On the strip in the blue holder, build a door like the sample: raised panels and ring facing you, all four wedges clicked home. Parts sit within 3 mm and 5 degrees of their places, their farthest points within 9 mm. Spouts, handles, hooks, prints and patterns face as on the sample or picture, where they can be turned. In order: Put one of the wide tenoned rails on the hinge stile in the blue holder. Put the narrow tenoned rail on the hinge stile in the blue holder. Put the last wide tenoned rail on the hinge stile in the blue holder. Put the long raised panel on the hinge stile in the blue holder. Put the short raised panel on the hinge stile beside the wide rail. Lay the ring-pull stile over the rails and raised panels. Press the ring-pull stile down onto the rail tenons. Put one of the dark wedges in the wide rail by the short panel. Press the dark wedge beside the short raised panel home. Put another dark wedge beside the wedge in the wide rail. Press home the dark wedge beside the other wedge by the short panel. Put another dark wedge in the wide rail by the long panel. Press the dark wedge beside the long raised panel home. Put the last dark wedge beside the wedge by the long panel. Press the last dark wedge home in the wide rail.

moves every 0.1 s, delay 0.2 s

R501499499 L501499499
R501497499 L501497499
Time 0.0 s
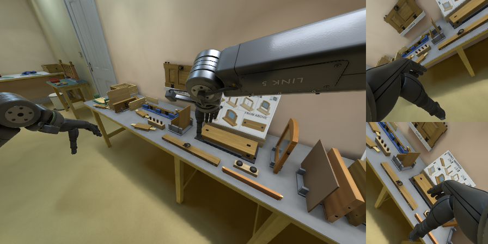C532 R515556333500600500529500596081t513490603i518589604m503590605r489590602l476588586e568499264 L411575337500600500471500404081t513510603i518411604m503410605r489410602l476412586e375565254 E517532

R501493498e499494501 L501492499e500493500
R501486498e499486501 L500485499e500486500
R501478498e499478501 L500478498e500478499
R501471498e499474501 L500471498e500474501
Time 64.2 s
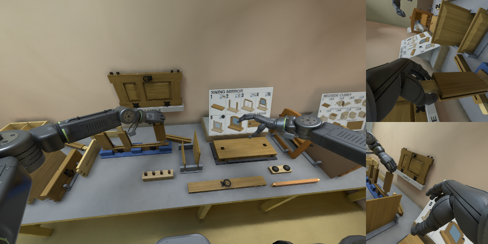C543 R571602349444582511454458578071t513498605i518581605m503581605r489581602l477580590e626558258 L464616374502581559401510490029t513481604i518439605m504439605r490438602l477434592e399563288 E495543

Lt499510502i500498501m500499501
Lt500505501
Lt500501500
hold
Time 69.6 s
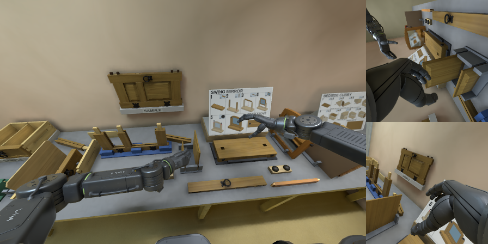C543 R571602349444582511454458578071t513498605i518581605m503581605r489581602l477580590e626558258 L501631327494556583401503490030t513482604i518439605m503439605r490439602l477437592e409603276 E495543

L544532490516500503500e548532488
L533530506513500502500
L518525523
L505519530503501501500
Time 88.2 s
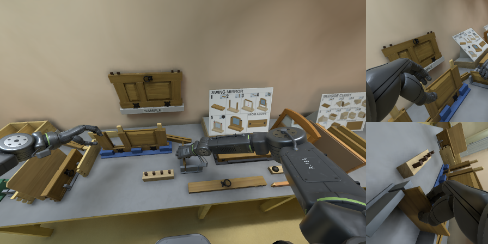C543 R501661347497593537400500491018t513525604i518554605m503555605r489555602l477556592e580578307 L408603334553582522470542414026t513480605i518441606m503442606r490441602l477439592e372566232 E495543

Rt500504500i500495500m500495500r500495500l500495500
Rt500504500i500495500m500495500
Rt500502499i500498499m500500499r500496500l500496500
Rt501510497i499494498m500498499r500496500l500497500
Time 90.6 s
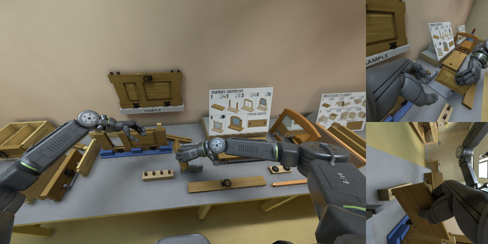C543 R497635330450573545421481442008t514529604i516549606m504549605r490547602l476545592e599583293 L456608341563566459451493413032t513483605i518438606m503439606r490438602l477436592e390585270 E495543

R497492479510482512500 L549513496486505497500
R497491479510482512500 L542518486492503498500
R497493483508485510500 L529517483
R498495489 L516511487
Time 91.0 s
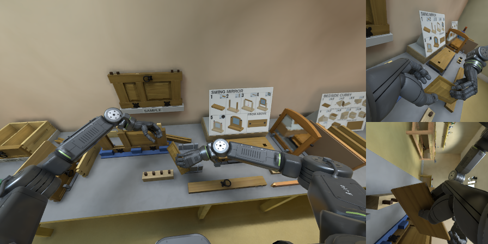C543 R496633324433562541435479427008t514529604i516549606m504549605r490547602l476545592e600589288 L471611341562556445445481419032t513483605i518438606m503439606r490438602l477436592e398587278 E495543

hold
hold
hold
hold
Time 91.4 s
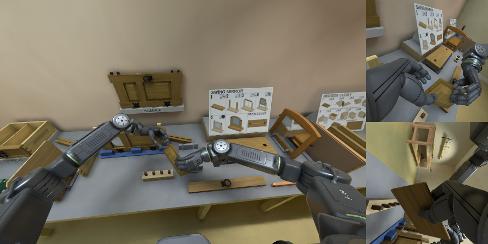C543 R495631321425555537445480419008t514529604i516549606m504549605r490547602l476545592e600592286 L477615338562555444445480419032t513483605i518438606m503439606r490438602l477436592e400591278 E495543

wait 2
R500500499t499518493i501487495m500494497 L499499499
R499500499 L498500499
hold
Ri499489496
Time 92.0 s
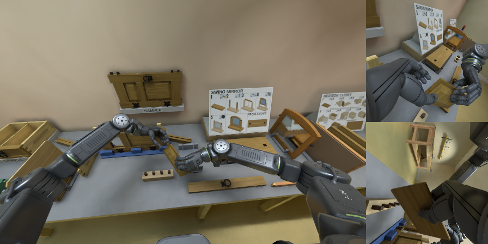C543 R495631321425555537445479419008t514529604i518549606m504549605r490547602l476545592e600593286 L477615338562555444445480419032t513483605i518438606m503439606r490438602l477436592e400591278 E495543

hold
hold
L505507497497502497500
L510515495494505495500
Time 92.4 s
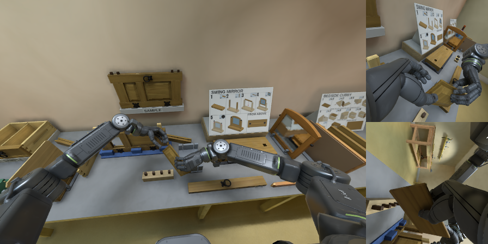C543 R495631321425555537445479419008t514529604i519549606m504549605r490547602l476545592e600593286 L476615338562555444445480419032t513483605i518438606m503439606r490438602l477436592e400591278 E495543

L514519491495505495500
L516517487497503497500t500496500i499504500m500504500r500502500l500502500
L516514483t500495499i499503499m500502499r500505500l500505500
L516512482t501491498i500505499m500503499r500507500l500507500
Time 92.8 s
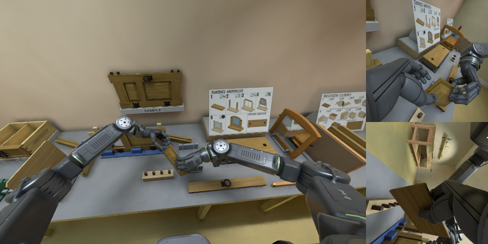C543 R495631321425555537445479419008t514529604i519549606m504549605r490547602l476545592e600593286 L479620336562549439440479423032t513483605i518438606m503439606r490438602l477436592e404594278 E495543

L513510485t500496500i500505500m500505500r500503500l500503500
L509506490r500504500l500505500
R500500499 L505503494t499499501i500504500m500504500r500504500l500506500
Lt500497500i500505500m500505500
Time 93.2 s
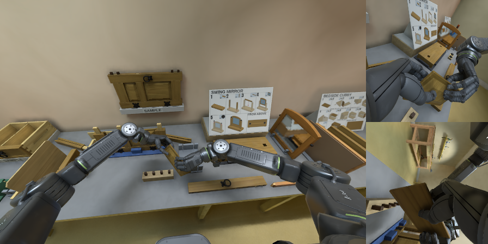C543 R495631321425555537445480419008t514529604i519549606m504549605r490547602l476545592e600593286 L484624331562548438440479423020t513476604i518444605m503444605r490444602l477442592e404597276 E495543

Lt500496500i500505500m500505500r500504500l500506500
Lt500496500i500505500m500505500r500504500
Lt500496500i500504500m500504500r500504500
Lt500499499i500502499m500501499r500506500l501503500
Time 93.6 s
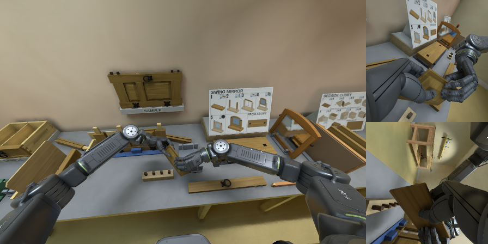C543 R495631321425555537445479419008t513529604i519549606m504549605r490547602l476545592e600593286 L485625330562548438440479423012t513474604i518449606m503449605r490448602l476449592e404597276 E495543

Lt501494498i500503499m500501499r500506500l501503500
Lt501488496i500505498m500502499r500501500
Rt500509497i499495498m500497498r500499500 Lt501486496i500506498m500503499r500502499
Rt500501500i500501500m500500501r500501500 Ll500501500
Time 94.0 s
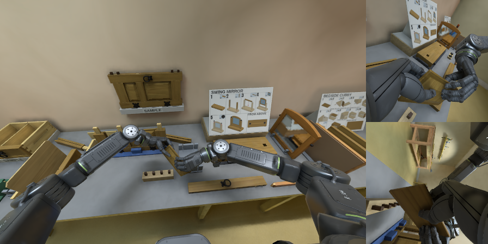C543 R495631321425555537445479419008t513529604i519549606m504549605r490547602l476545592e600593286 L485625330562548438440479423010t513474604i518451605m503451605r490453603l477452592e404597276 E495543

R501499499t500499500m500501500l500501500 Li499507498m500503499l500502499
Rt500499500i500502500m500502500r500502500l500502500
Rt500498500i500502500m500503500r500503500l500503500
Rt500498500i500503500m500503500r500503500l500504500 Li500508497
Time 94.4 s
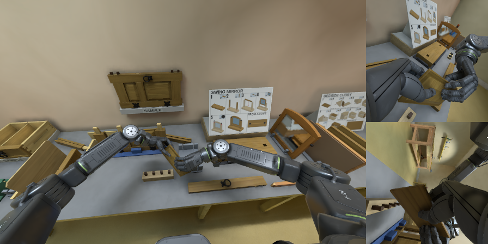C543 R495631321425555537445479419011t514527605i519551606m504550606r490548602l476546592e600593286 L485625330562548438440479423008t513472604i518451606m503451605r489453602l477454592e404597276 E495543

Rt500493500i500508500m500507500r500508500l500510500
Rt499494500i500507500r500508500l499512500
Ri499504500r500507500l500510500
hold
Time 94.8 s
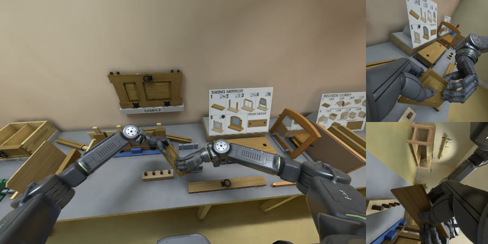C543 R495631321425555537445479419018t513524605i519554606m504554605r490552602l476550592e600593286 L485625330562548438440479423008t513472604i518451605m503452605r489453602l477455591e404597276 E495543

Rl501502500
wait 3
Lt499488496
hold
R506495495
R518486489e517486492
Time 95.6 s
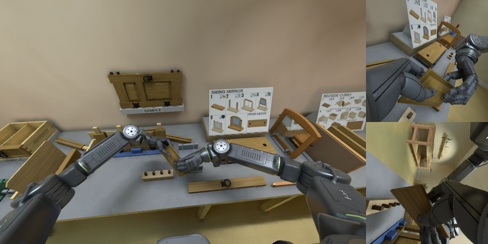C543 R495631321425555537445479419026t513520605i518558606m504558605r490559602l477560592e600593286 L485625330562548438440479423008t513472604i518451605m503452605r489453602l477455591e404597276 E495543

R529479487499501500500
R536476489496504501500
R536478495491508502500 L491495501502498503500e492491500
R533483503487511503500 L473488506505494509500
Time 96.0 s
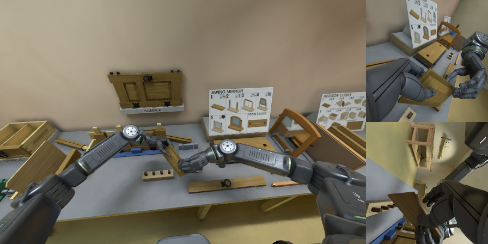C543 R503626318426556538443478421026t513520605i518558606m504558605r490559602l477560592e608587281 L485625330562548438440479423008t513472604i518451605m503452605r489453602l477455591e404597276 E495543

R529487509484513503500 L456481511507491514500
R527489513483515503500 L447478513508490517500
R527490514482516503500 L445477514509490518500
R528490514482516503500e510497483 L445476514509490518500
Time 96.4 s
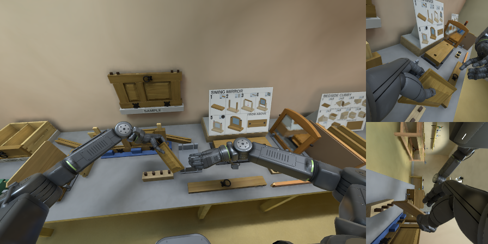C543 R514621320430560538434464435026t513520605i518558606m504558605r490559602l477560592e614582275 L473621334560560447450477417008t513472604i518451605m503452605r489453602l477455591e396590274 E495543

R528490514482515504500e509500482 L446476514509489518500
R528491514483515504500e508501482 L446476513509489518500
R528490514483515503500e507500483 L446476513509490518500
R528490514483516503500e507499484 L446477513509490518500
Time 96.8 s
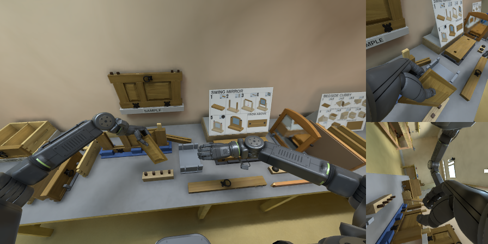C543 R524618325434566537425449457026t513520605i518558606m504558605r490559602l477560592e618581269 L454613339551577461466477409008t513472604i518451605m503452605r489453602l477455591e387580270 E495543

R528490513483516503500e507498484 L446477513509490518500
R528491513483516503500e506498486 L447477513509489518500
R528490514483515503500e505497487 L447477514510489518500t498488496m501503499
R528490514482515504500e504497489 L447477514510489518500
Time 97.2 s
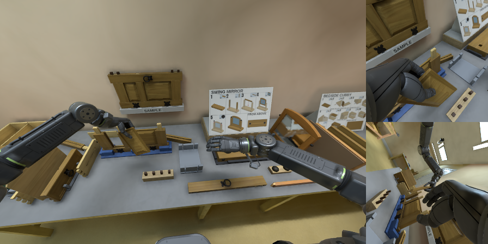C543 R534615330439571535421440483026t513520605i518558606m504558605r490559602l477560592e621580263 L435606345537590476482481403008t513472604i518451605m503452605r489453602l477455591e382572266 E495543

R528490514482515504500e504496490 L447478514509490519500
R528491514483516503500e504496491 L447478513509490519500
R528490514483516503500e504496491 L447478513509489519500
R528490514483516503500e504494493 L447478513510489518500
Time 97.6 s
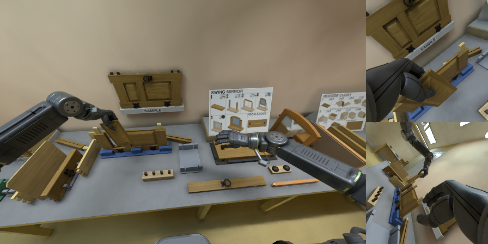C543 R544612335441575530423437510026t513520605i518558606m504558605r490559602l477560592e623579259 L417599350518598489497490401008t513472604i518451605m504452605r489453602l477455591e379567263 E495543

R528490514483515503500e503495494 L456487516508491515500
R528491514483515503500e503494496 L473504520
R528491514483515503500 L488514519502498505500
R528491514482516503500 L497514512
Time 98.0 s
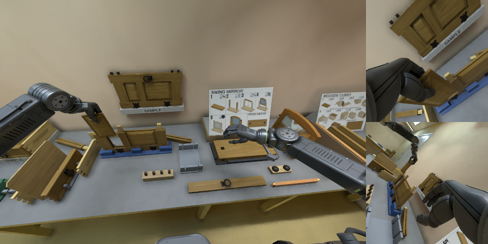C543 R553609341444579524430439537026t513520605i518558606m504558605r490559602l477560592e624576257 L401594356502600500509499400008t513472604i518451605m504452605r489453602l477455591e379564263 E495543

R529490514482516503500
R529489513483516503500
R528490513483515503500 L501499498
R528490514483515503500
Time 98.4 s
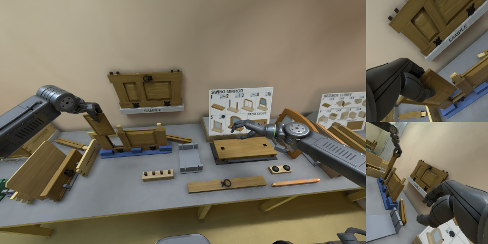C543 R563606345445582517441447561026t513520605i518558606m504558605r490559602l477560592e626570256 L400598359500600500510500400008t513472604i518451605m504452605r489453602l477455591e380566264 E495543

R524492512486513503500
hold
R506497502496504501500
hold
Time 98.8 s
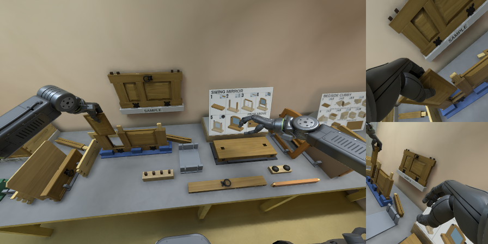C543 R571603350444582512453457577026t513520605i518558606m504558605r490559602l477560592e626566257 L400598359500600500510500400008t513472604i518451605m504452605r489453602l477455591e380566264 E495543

R500499498
hold
L500500500
L499501504499504500500
L498503509498508499500
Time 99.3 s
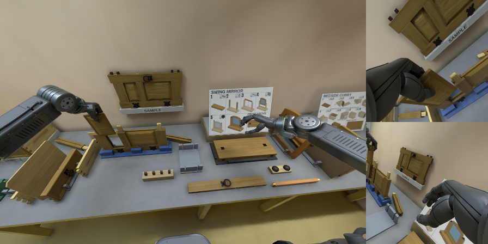C543 R571603350444582511454458578026t513520605i518558606m504558605r490559602l477560592e626566257 L400598359500600500510500400008t513472604i518451605m504452605r489453602l477455591e380566264 E495543

L498503515498508499500
L499503517498506500500
L500502516
L501501511
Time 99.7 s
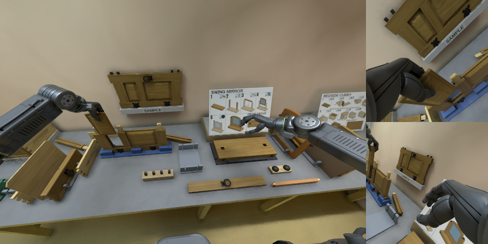C543 R571603350444582511454458578026t513520605i518558606m504558605r490559602l477560592e626566257 L399599363501600498502498400008t513472604i518451605m504452605r489453602l477455591e383566269 E495543

L501500506
L501499502501500500500
Li499506498m500503498r501502499l501500500
hold
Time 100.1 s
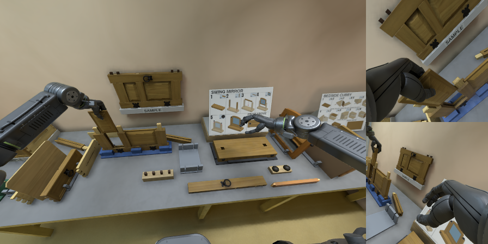C543 R571603350444582511454458578026t513520605i518558606m504558605r490559602l477560592e626566257 L399599367500600497501497400008t513472604i518451605m504452605r489453602l477455591e384567272 E495543

hold
L500500499
L500501499500501500500i500507498r500501499l499499500
L499502499
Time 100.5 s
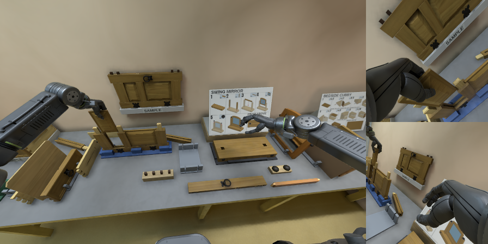C543 R571603350444582511454458578026t513520605i518558606m504558605r490559602l477560592e626566257 L400599367500600497501497400008t513472604i517451605m504452605r490453602l478454591e385567272 E495543

L499502499
L500502499
L500502499
L500503498
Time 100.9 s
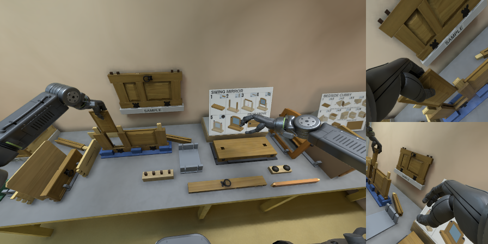C543 R571603350444582511454458578026t513520605i518558606m504558605r490559602l477560592e626566257 L399600367500600497500497400008t512472604i517451606m504451605r490452602l477453591e385567272 E495543

L500503498
hold
hold
hold
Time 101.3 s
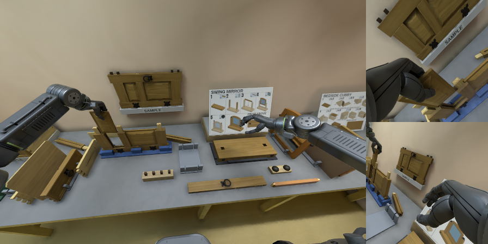C543 R571603350444582511454458578026t513520605i518558606m504558605r490559602l477560592e626566257 L400601367500600497500497400008t512472604i517451606m504451605r490453601l477453591e385567272 E495543

hold
L499496499500500499500
L499492499500500498500
L499492499501499495500
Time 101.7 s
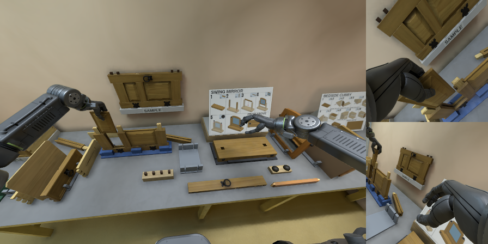C543 R571603350444582511454458578026t513520605i518558606m504558605r490559602l477560592e626566257 L400601367500600497500497400008t512472604i517451606m504452605r490453601l477453591e385567272 E495543

L499494499501499492500
L499497498501499493500
hold
hold
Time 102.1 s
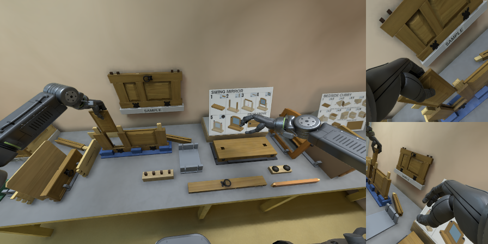C543 R571603350444582511454458578026t513520605i518558606m504558605r490559602l477560592e626566257 L400599367506600498500498400008t512472604i517451606m504451605r490452602l477453591e384567271 E495543

hold
L500500499500499501500
L500501499500499502500
L501502499t500488496r500501500
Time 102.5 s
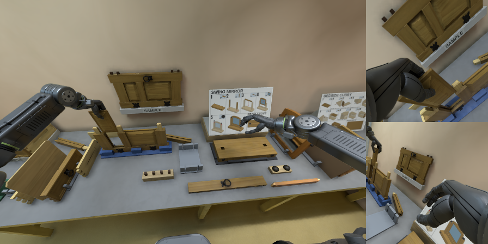C543 R571603350444582511454458578026t513520605i518558606m504558605r490559602l477560592e626566257 L399599367508600498501498400008t512472604i517451606m504451605r490452602l477453591e384567271 E495543

L501502499500500502500
L500502499
L500503499
L500503499
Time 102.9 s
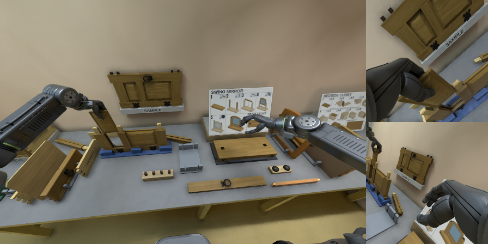C543 R571603350444582511454458578026t513520605i518558606m504558605r490559602l477560592e626566257 L400600367506600498501498400008t513472604i517451606m504451605r490452602l477453591e384568271 E495543

L500503498
hold
hold
hold
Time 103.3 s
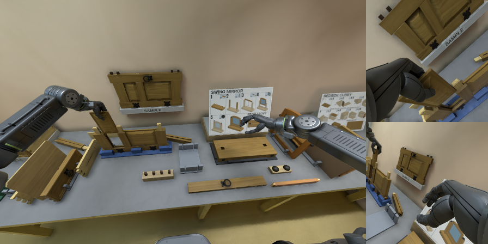C543 R571603350444582511454458578026t513520605i518558606m504558605r490559602l477560592e626566257 L400602367506600498501498400008t513472604i517451606m504451605r490452602l477453591e384568271 E495543

L500504499t500486495i500509497r500502499
L500510499501500501500t501480492i500512495m500505498r500503499
L500520499t501479492
L500527499500500501500i499513495m500506498e501506498
L500532499t501479491
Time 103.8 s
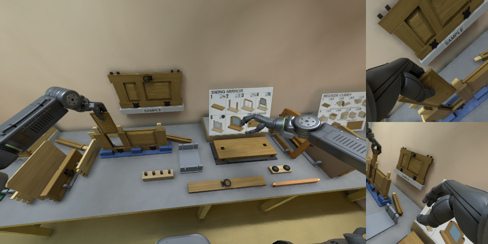C543 R571603350444582511454458578026t513520605i518558606m504558605r490559602l477560592e626566257 L399604367505600498501498400008t513472604i518451605m504451605r489452602l477453591e384569271 E495543

L500534499
L500535499
L500535498
L500535498t501480492i500512495r501503499
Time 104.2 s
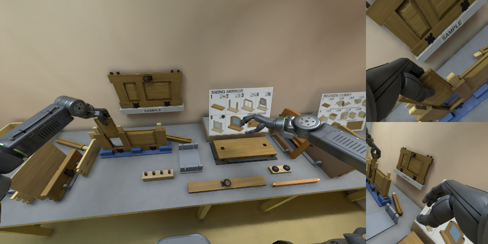C543 R571603350444582511454458578026t513520605i518558606m504558605r490559602l477560592e626566257 L400615367505600498501498400007t513471604i517451606m503452605r489452602l477453591e385572271 E495543

L500535499
L500534499
L500532499t501481493i499511496
L500524499
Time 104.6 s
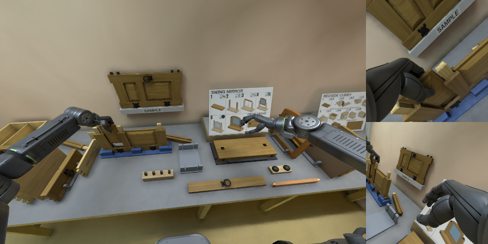C543 R571603350444582511454458578026t513520605i518558606m504558605r490559602l477560592e626566257 L400627367505600498501498400007t513472604i518451605m503452605r490453602l477453591e387577271 E495543

L500517499
L500510499
L500508498
L500505499
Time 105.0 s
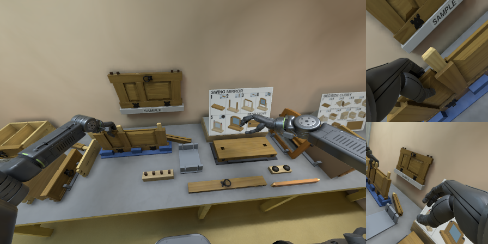C543 R571603350444582511454458578026t513520605i518558606m504558605r490559602l477560592e626566257 L400635367505600498501498400008t513472604i518451606m503452605r490453602l477453591e388580271 E495543

L500502499t501482493m500505498r500502499
hold
hold
Lt501486495i499508497m500503498
